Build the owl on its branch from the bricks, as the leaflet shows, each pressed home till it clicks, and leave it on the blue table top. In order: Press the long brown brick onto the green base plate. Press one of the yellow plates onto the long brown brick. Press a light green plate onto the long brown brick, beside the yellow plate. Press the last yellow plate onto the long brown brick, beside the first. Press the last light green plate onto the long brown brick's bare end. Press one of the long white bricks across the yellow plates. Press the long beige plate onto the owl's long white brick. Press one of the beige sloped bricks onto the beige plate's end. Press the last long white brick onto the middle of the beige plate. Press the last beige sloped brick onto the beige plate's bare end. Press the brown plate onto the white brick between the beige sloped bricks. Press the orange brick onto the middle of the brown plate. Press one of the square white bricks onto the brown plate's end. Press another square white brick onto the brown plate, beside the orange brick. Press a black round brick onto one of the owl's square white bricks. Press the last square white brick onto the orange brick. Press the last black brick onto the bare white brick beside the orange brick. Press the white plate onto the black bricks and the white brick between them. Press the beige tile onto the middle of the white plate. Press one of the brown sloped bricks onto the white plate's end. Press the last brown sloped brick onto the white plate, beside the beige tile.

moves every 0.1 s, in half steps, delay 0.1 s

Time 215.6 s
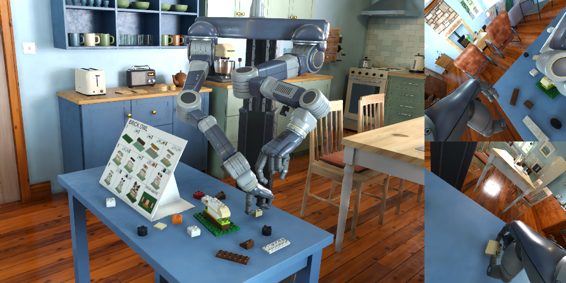C516 R545656562501600500583500556016t515525607i517567609m506545563r490543556l478542551e481567594 L546600506500600500591500542046t515484624i524423625m507423625r490459566l479461560e530542576

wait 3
R496500501
hold
R499498503
hold
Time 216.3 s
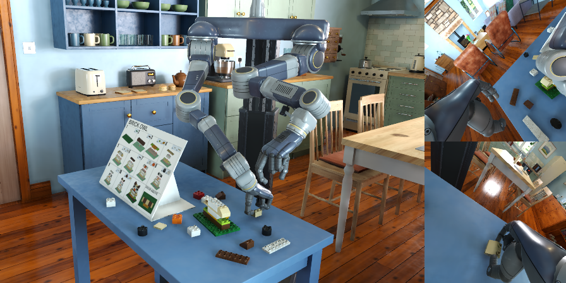C516 R544657562501600500583500556016t515525607i517567609m506545563r490543556l478542551e481568594 L546600506500600500591500542046t515484624i524423625m507423625r490459566l479461560e530542576

hold
R499506503501500502500
R498512501
R501510502t503521490
R501506502
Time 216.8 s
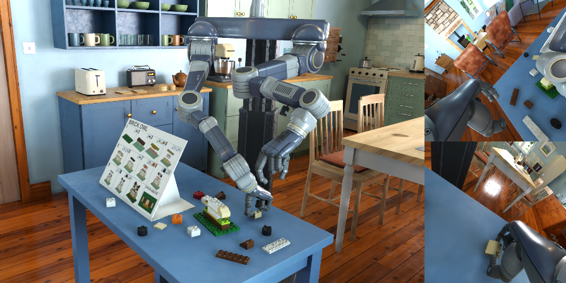C516 R544658562500600500583500556016t515525607i517567609m506545563r490543556l478542551e482568594 L546600506500600500591500542046t515484624i524423625m507423625r490459566l479461560e530542576

hold
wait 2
Lt499503501i499495501m499504499
Lt500512502i497486502m498520488
Lt500521500i495479500m499531468
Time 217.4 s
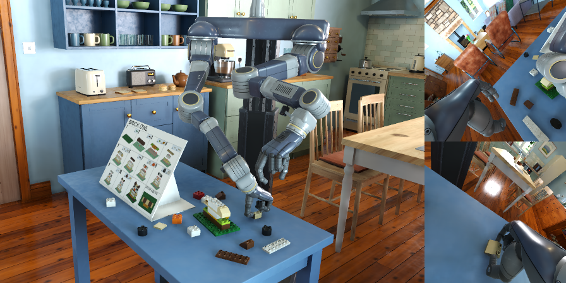C516 R544659562500600500583500556016t516525607i517567609m506545563r490543556l478542551e483568594 L546600506500600500591500542047t515484625i523422625m506424625r490459566l479461560e530542576

Lt500523498i494481498m500525459
Lt500516497i494486497m501512469
Lt500508498m501502483
Lm501500492
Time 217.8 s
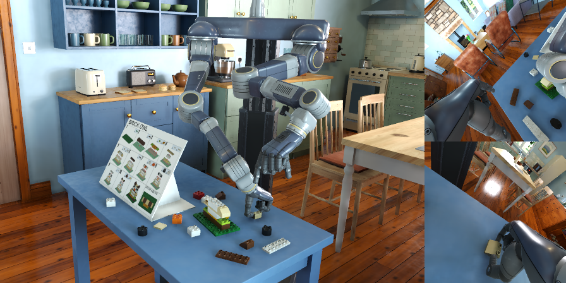C516 R544659562500600500583500556016t516525607i517567609m506545563r490543556l478542551e483568594 L546600506500600500591500542068t515509624i517397625m505456582r490459566l479461560e530542576

hold
Rt502517494i503483491 L503500503t500492501i500504501
Rt501506498i501493498 L517504515t500484501i500512502
Rt500499500i500501500 L532512528500498500500t500485499i500514501
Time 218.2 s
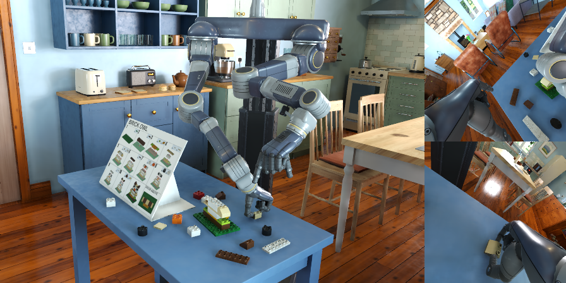C516 R544659562500600500583500556016t516525607i517567609m506545563r490543556l478542551e483568594 L546600506500600500591500542069t515510624i515396624m506456574r490459566l479461560e530542576

R499500503t500498500i500502500 L544526543500496500500t500489494i500513495
R501498502t499496501i499504500 L550540558500496500500t500489487i500511488
Rt499495500i499504500 L549550567500496500500t501490485i501512484e501532519
R501494502t499494499i499507499m500499505r500500503l501498502 L543558571500494500500t501493491i501508490e500530522
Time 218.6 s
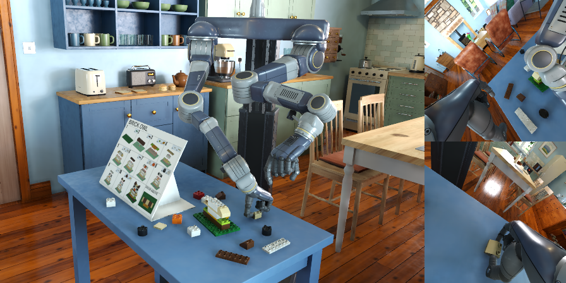C516 R544659562500600500583500556020t516522608i517569609m506545563r490543556l478542551e483568594 L555605514500600500590500544040t515490618i515415619m506456574r490459566l479461560e530548579

R499476503t501497499m500499506r500499504l501498506 L531562576500494500500t500494497i501505499m500500499r500500499l500500499e497534531
R495454504i500503499m500500506r500498507l500500504 L520566578502494499500t500499498i500501498m500501500r500500501l500501500e495536538
R481436518t501501500m500500506r500499504l500500502 L506566577502494499500t500498499i500503498r500501500l500500499e492530546
R464430535m500500505r500501503l500500502 L494568578500496500500t500489498i501511495m500500497r500500498l500499498e488522552
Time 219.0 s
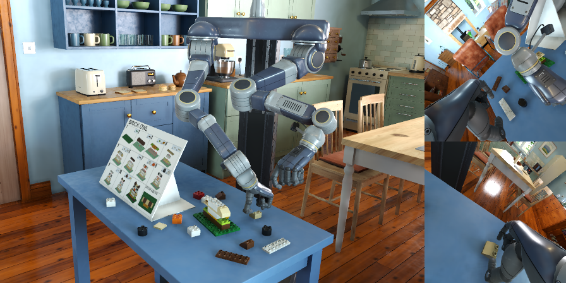C516 R544654562500600500583500556027t516518607i516576608m506544569r490541561l478540556e479566593 L562619530500600500588500548027t516482609i516424610m506456574r490460565l479461559e529555586

R448434548r500500502 L482566576500496500500t500498499i500502499m500499500r501500500l501500500e486516557
R437442559m500500502 L471564574500494500500t500502499i499496500m500500501r500500501l500500501e482506558
R433448565r500499502l500500502e407474538 L460564569500494500500i499494501e480494559
R431450565e414472544 L452560566500496500500e481488557
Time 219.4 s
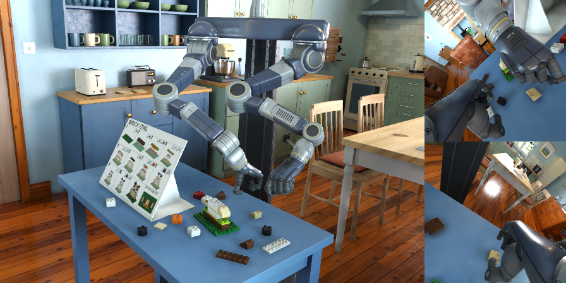C516 R534640571500600499583500556026t516518607i516576608m506544574r490541564l478540557e458561598 L559634546500600500586500552022t516479607i517427607m506456574r490460566l479461559e526558598

R429454566e420474553 L453552555500496500500t500501500e483486550
R429456566l501499501e424474559 L455542543500496500500e487486539
R429458566e428472564 L465530531e491488527
R429458566e435470570 L476520520500498500500
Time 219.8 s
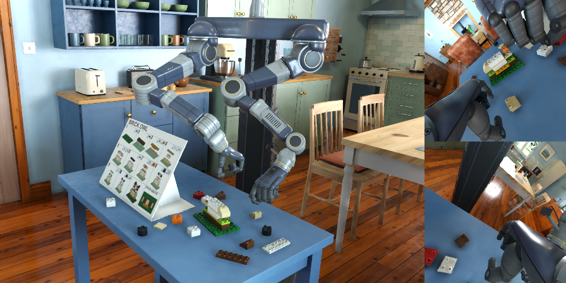C516 R518629585500600499583500556026t516519607i516576608m506544574r490540566l478539559e439555610 L548646558500600500584500555026t516481607i516425608m506457574r490460566l478461559e522556609

R429460566e439466575 L485512512
R427462567e446462581 L494506507
R427464567e454462586 L497502503
R431464565e460458591
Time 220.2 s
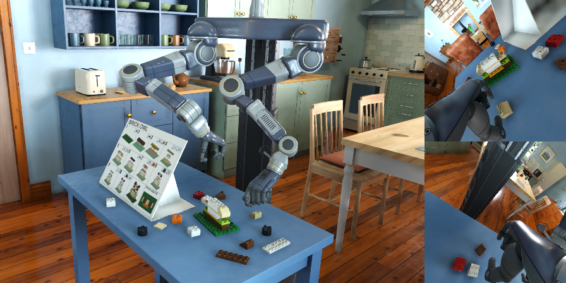C516 R501621600500600500583500556026t516519607i516576608m506544574r490540566l479539560e425547628 L544649561500600500583500555026t516481607i516425608m506457574r490460566l478461559e521555612

R438470561
R449478550
R464486533
R478492521
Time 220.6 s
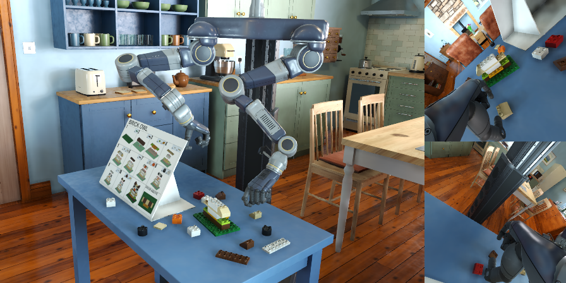C516 R487614613500600500583500556026t516519607i516576608m506544574r490540566l479539560e418539647 L544649562500600500583500555026t516481607i516425608m506457574r490460566l478461559e521554612

hold
hold
R503500501
hold
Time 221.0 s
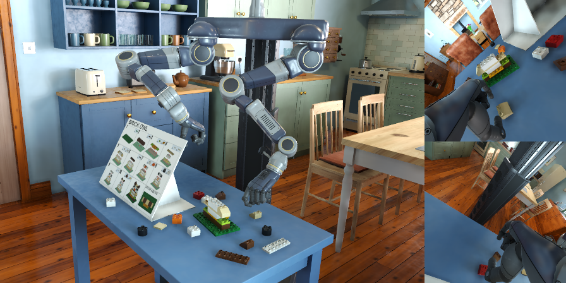C516 R484613615500600500583500556026t516519607i516576608m506544574r490540566l479539560e417538651 L544649561500600500583500555026t516481607i516425608m506457574r490460566l478461559e521555612

L503502501
L503514503500496500500e507516512
L503528503500494500500e514530525
L503534503e515530516
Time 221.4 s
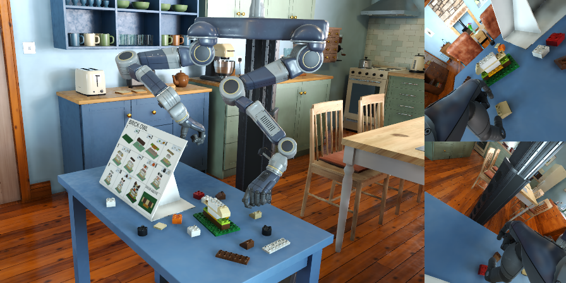C516 R484613616500600500583500556026t516519607i516576608m506544574r490540566l479539560e417538652 L544652562500600500582500557026t516481607i516425608m506457574r490460566l478461559e522556613

L503534503500498500500
L503526501
L502516499
L503508501
